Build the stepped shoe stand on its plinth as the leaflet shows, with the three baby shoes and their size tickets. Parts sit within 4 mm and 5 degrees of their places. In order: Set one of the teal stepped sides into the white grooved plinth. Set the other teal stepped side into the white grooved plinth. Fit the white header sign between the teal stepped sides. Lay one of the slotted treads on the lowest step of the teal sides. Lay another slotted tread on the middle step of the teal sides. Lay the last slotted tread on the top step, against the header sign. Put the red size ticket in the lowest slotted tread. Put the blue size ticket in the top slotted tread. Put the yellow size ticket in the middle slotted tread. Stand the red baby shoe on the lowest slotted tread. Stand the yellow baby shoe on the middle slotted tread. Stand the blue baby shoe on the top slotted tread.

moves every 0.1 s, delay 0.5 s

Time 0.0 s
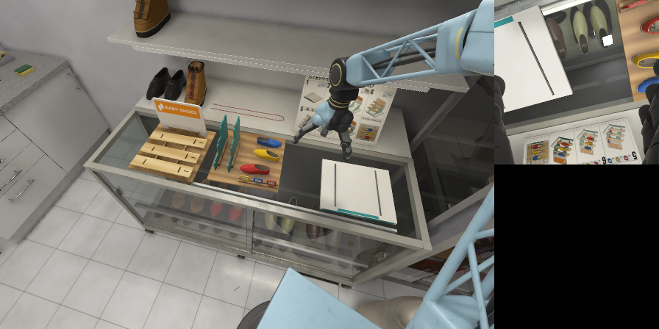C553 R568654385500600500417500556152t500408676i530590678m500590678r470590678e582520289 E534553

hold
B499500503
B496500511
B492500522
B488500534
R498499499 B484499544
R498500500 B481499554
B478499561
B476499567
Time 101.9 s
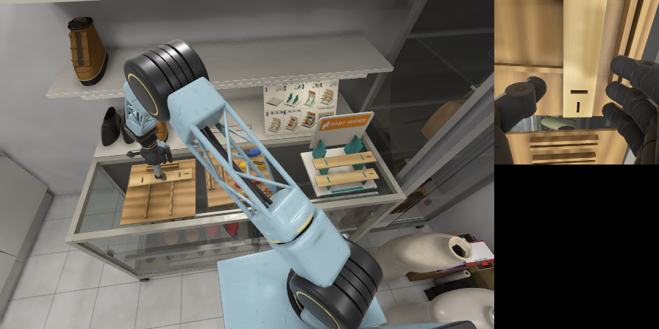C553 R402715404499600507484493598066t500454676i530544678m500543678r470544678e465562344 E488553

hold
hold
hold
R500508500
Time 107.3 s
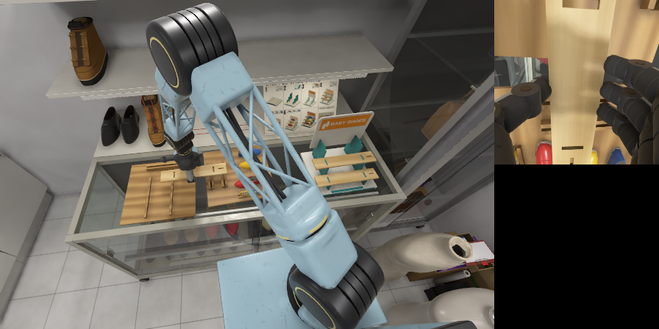C553 R442715400497599513484486598052t500461676i530536678m500536678r470536678e480547344 E488553

R555489501
R555489501502500499500
R555489502502500500500
R555489501502500500500
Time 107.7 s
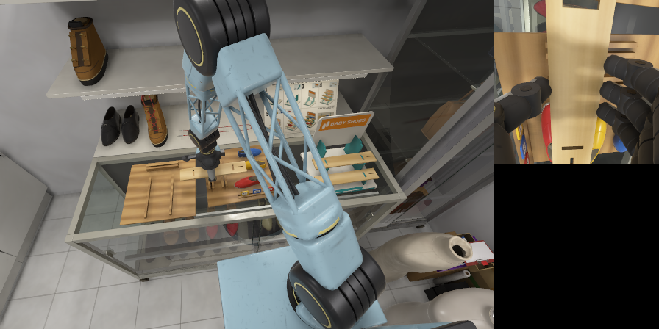C553 R465711399497599516484484597052t500461676i530536678m500536678r470536678e493538344 E488553

R556489503502501500500
R555489503502501500500
R554490503502500500500
R554490504502500500500
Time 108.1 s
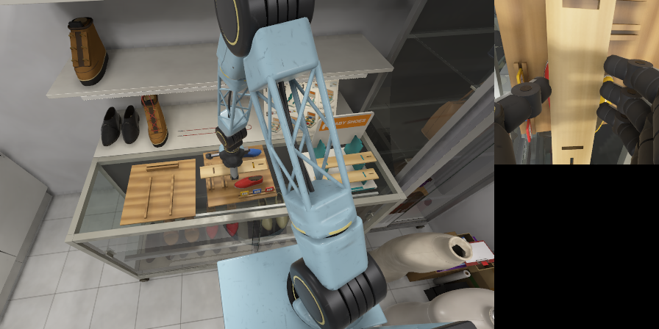C553 R488706399496598519484481597052t500461676i530536678m500536678r470536678e507531344 E488553

R551490504502500500500
R548491504
R545491504501500500500
R545492505502500500500
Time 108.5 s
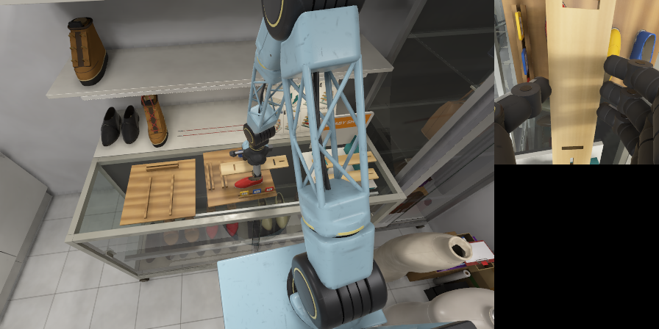C553 R511702400496597522484477596052t500461676i530536678m500536678r470536678e524526344 E488553

R545492505e535497492
R545492505502501500500e535498491
R548491507e538499489
R551492507502500500500e540500488
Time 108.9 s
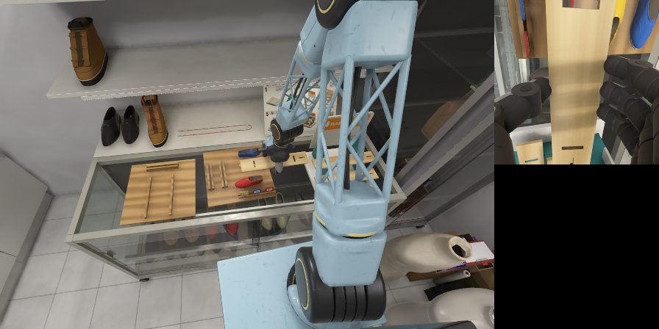C553 R532698401495597525484475595052t500461676i530536678m500536678r470536678e543523342 E488553

R550492508e536501489
R549492510502500501500e535502489
R551493511502500501500e536504489
R556494513502500500500e539507489
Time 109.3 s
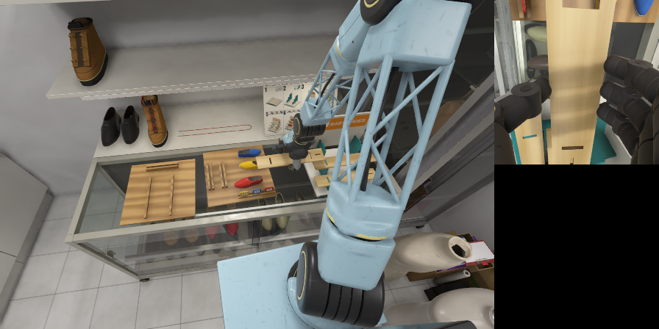C553 R550695403495596527484472595052t500461676i530536678m500536678r470536678e558521338 E488553

R557494515502500500500e538509490
R552496517
R547498519502500500500
R538503520
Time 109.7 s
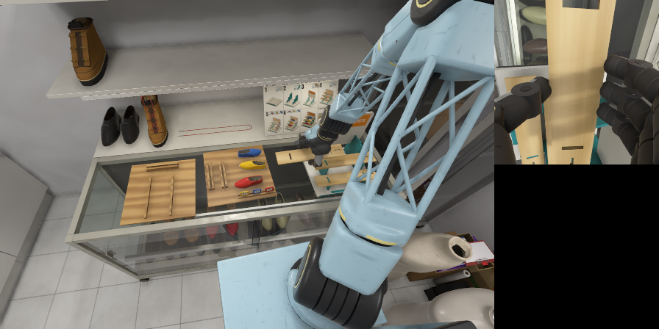C553 R571691406495595529485470594052t500461676i530536678m500536678r470536678e574522333 E488553

R528507518
R515510516
R505512513
R500510509
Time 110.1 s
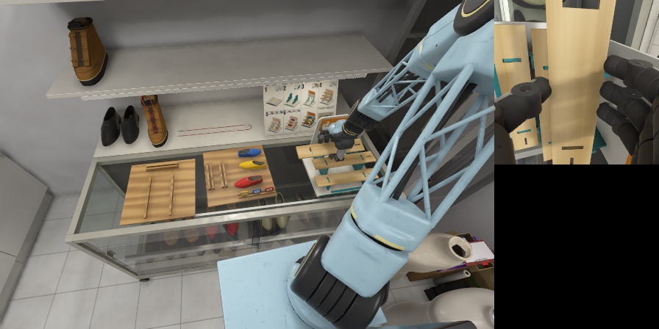C553 R594689413494595532485468594052t500461676i530536678m500536678r470536678e588525329 E488553

R499506505
hold
hold
R507499502501500500500
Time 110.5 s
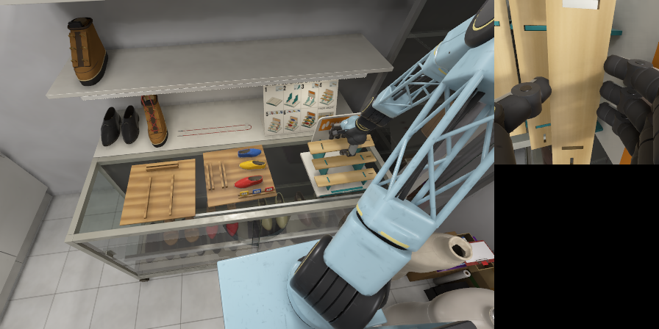C553 R606692420494594532485467593052t500461676i530536678m500536678r470536678e597531332 E488553

R514501505
R516503505
R511504504501500501500
R506505503
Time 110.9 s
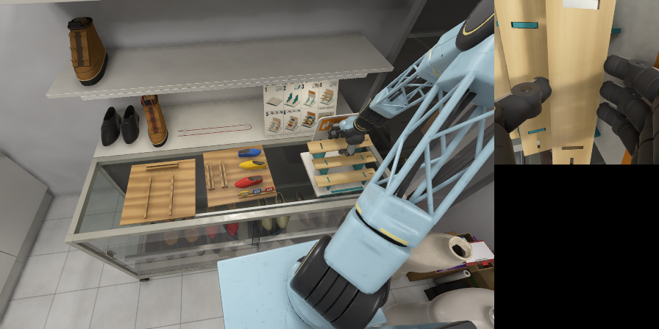C553 R606695423494594533485467593052t500461676i530536678m500536678r470536678e598534335 E488553

R503505502
R500505501
R499505500
R499503499
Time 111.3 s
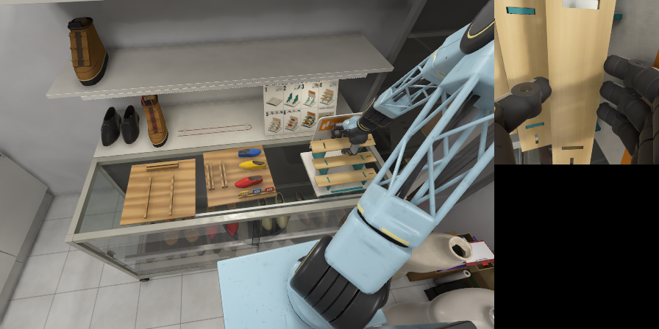C553 R611695424494594533485466593052t500461676i530536678m500536678r470536678e601535335 E488553

hold
R500500500
hold
Rt500520495i500489498m500489498r500489498
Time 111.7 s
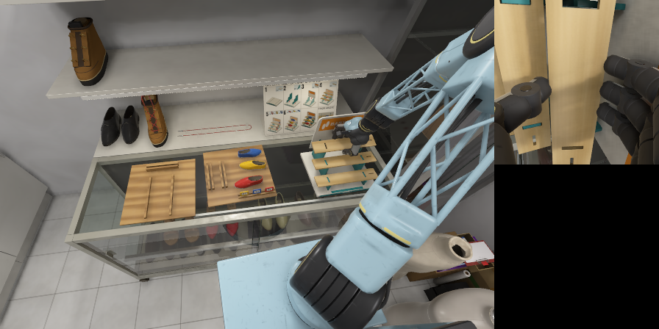C553 R612698425493594534485465593052t500461676i530536678m500536678r470536678e604538335 E488553

Rt500507498i500496499m500496499r500496499
Rt500499500i500501500m500501500r500501500
hold
Ri500501500m500501500r500501500
Rt500499500i500501500m500501500r500501500
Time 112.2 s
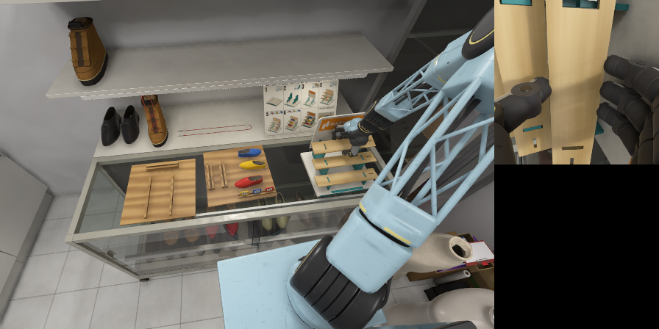C553 R612699425493594534485465593052t500461676i530536678m500536678r470536678e604538336 E488553

Rt500498500i500503500m500503500r500503500
Ri500503500m500503500r500503500
Rt500498500
Rt500499500m500502500
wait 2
R500499499503500500500
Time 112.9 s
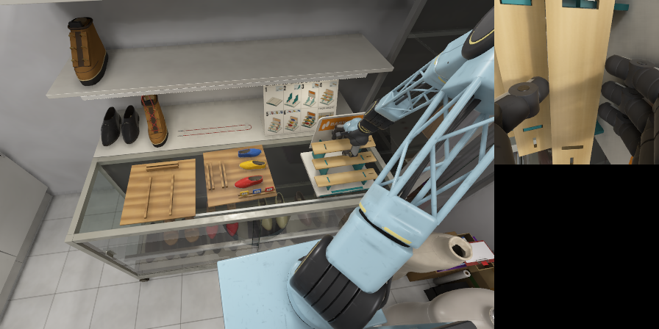C553 R612699425493594534485465593057t500458676i530539678m500538678r470538678e604538336 E488553

R501498498507500501500
R503497496510500501500
R504497495511500502500
R502498495511500502500
R502498496512500502500
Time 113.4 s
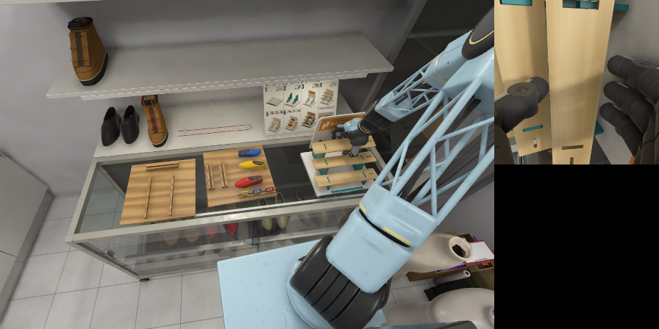C553 R612698425493594535485465592061t500457676i530541678m500541678r470541678e604538336 E488553

R503497496512500502500
R503497496511500502500
R502497498510500502500
R500497500
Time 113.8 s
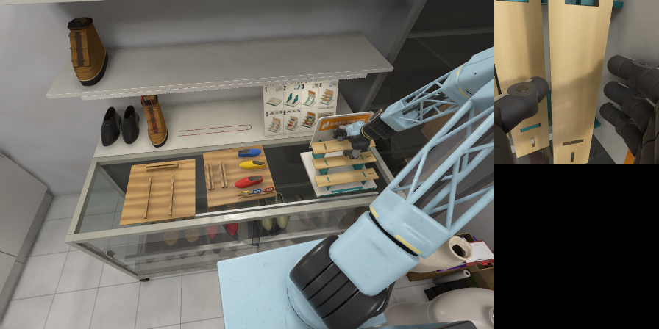C553 R613697424492588547486452587061t500456676i530541678m500541678r470541678e615540327 E488553

R501496502503500501500
R500497504
R499498505
R499499506
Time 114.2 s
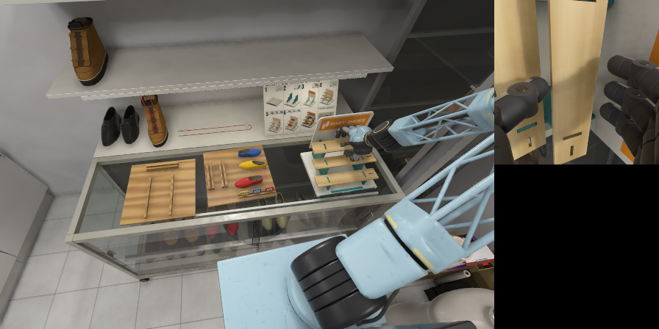C553 R614696423491579560487439578061t500456676i530541678m500541678r470541678e630547314 E488553

R499500506t500501500
R499500505
R499500504
R499500503
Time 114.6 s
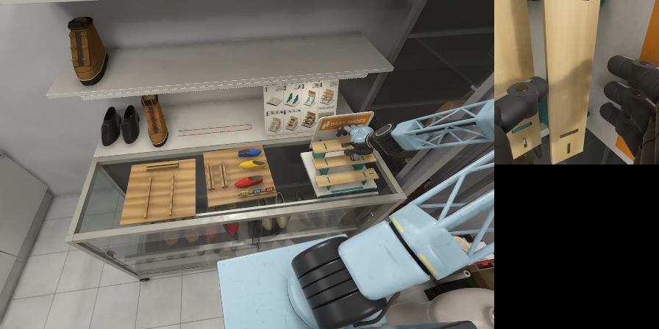C553 R614694424490577563488436576062t500456676i530541678m500541678r470541678e636550309 E488553

hold
hold
R500499499
R499495493
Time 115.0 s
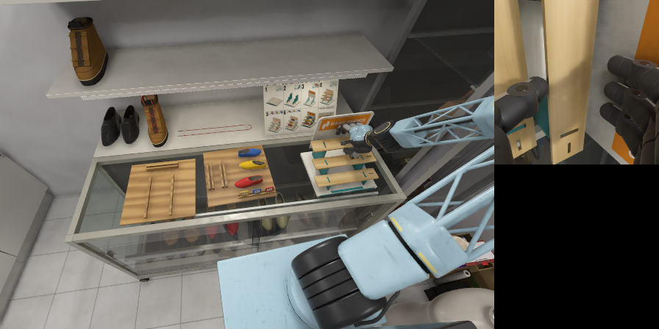C553 R614694426490577563488436576061t500457676i530541678m500541678r470541678e635550311 E488553

R497491486500499499500
R491487477500496498500
R484487473499493497500
R473493474498489496500
R464498478498486494500
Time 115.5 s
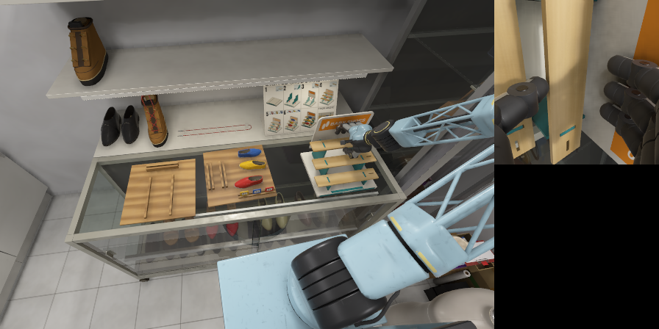C553 R614694427490577563488436576061t500457676i530541678m500541678r470541678e635550311 E488553

R462504481498484494500
R465506483498484494500
R471507485498486494500
R475506489499488495500
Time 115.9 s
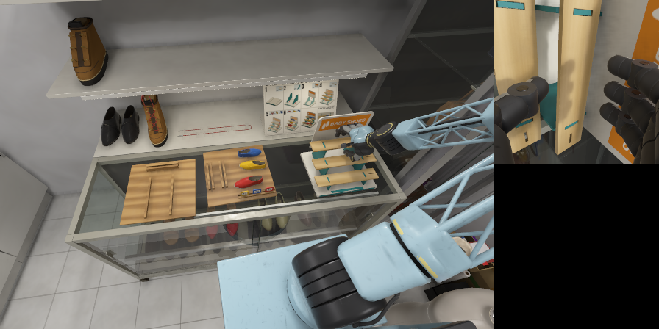C553 R610690418489577563483436575061t500457676i530541678m500541678r470541678e632545305 E488553

R481504492499491496500
R488503493499494498500
R494502496
R498501499500499500500
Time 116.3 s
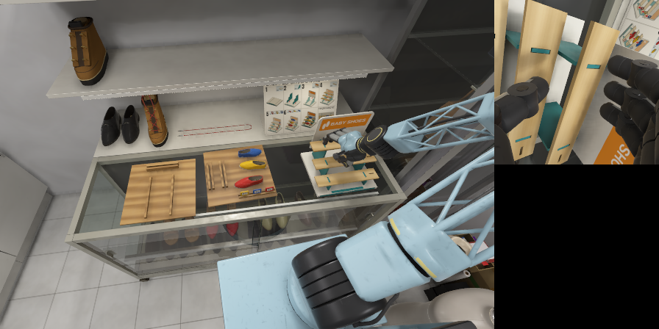C553 R595690410483580558461441571061t500457676i530541678m500541678r470541678e628540306 E488553

hold
hold
Rt500499500i500501500r500501500
Rt500493503i500512502m500507502r500512502
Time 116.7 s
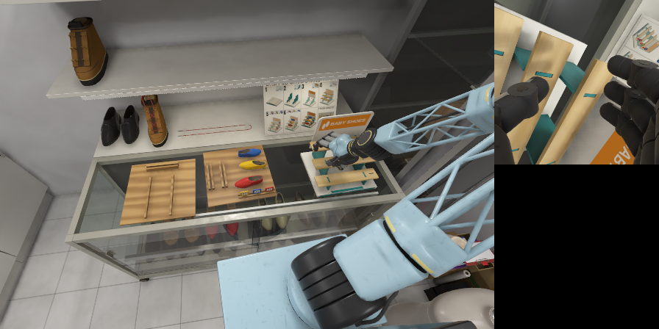C553 R587692406480582554448444565061t500457676i530541678m500541678r470541678e624538309 E488553

Rt500476505i500536502m500523504r500536501
Rt500461503i500559493m500539502r500564491
Rt500458498i500561485m500539498r500563483
Rt500472496i500542484m500528495
Ri500523487m500514496r500520488
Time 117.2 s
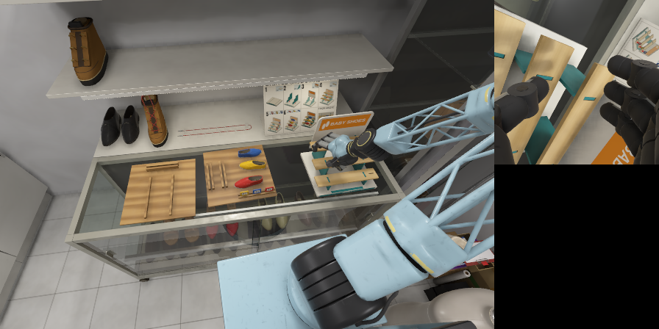C553 R587692406480582554448444565061t500457676i530541678m500541678r470541678e624538309 E488553

Rt500491497i500514489r500512491
Rt500495498i500511491r500509493
R499500500t500499499m500498500r500507494
R497501498500499499500t500505500m500494500r500504497
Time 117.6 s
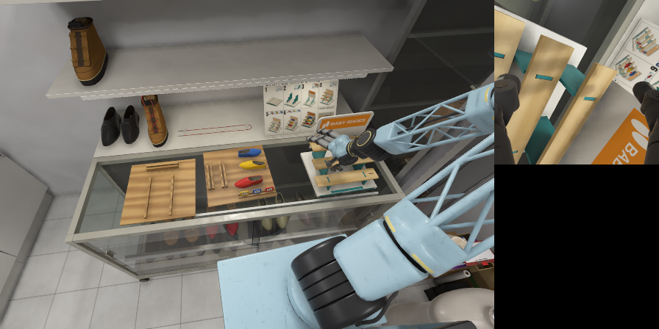C553 R587692406480582554448444565140t500418679i530604672m500581681r470606670e624538309 E488553

R494503497500497499500t500508500m500491500
R490504496500496498500t500510500m500490500
R488505495500496498500t500510499m500490500
R486507494500495498500t500509499m500489500
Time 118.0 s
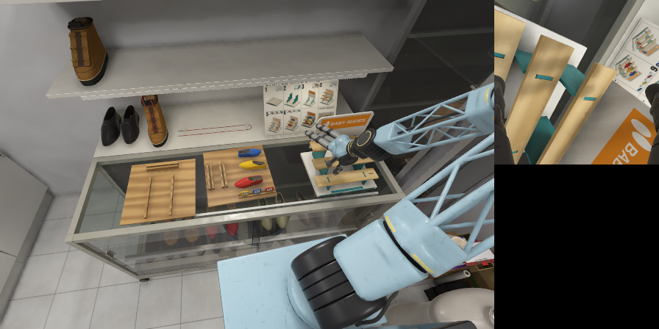C553 R587692406480582554448444565152t500408676i530623659m500590678r470622659e624538309 E488553

R485508492500494497500t500507499m500489500
R484508491500492496500t500506500m500489500e495501510
R483508492500492496500t500507500m500489500e495501510
R483508492500492497500t500508500m500489500e494501512
